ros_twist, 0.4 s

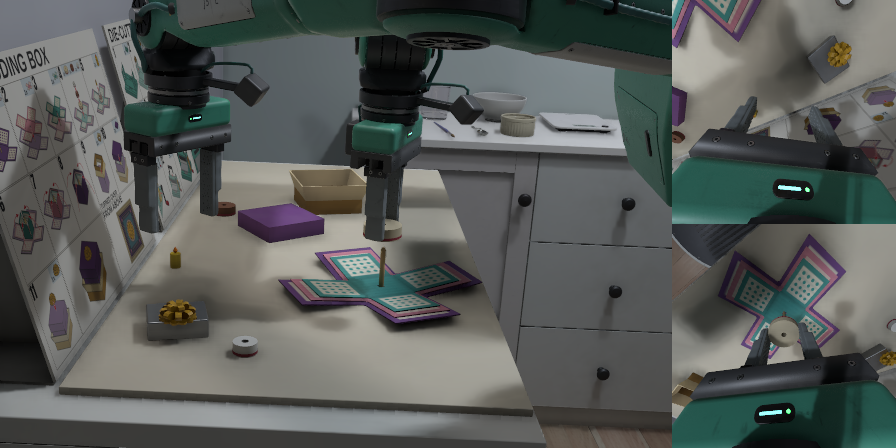R 447 175 928, 1 -1 -100, 25 97 0, 41. L 664 244 945, 0 0 -100, 50 87 0, 77. Camera 398 1105 1213, 10 -95 -30, -99 -12 4

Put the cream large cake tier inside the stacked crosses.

right_twist: {linear: {x: -0.004, y: 0.007, z: 0.001}, angular: {x: 0.00, y: 0.00, z: 0.00}}
right_gripper: {position: 0.039}
left_twist: {linear: {x: 0.000, y: 0.000, z: 0.000}, angular: {x: 0.00, y: 0.00, z: 0.00}}
left_gripper: {position: 0.077}
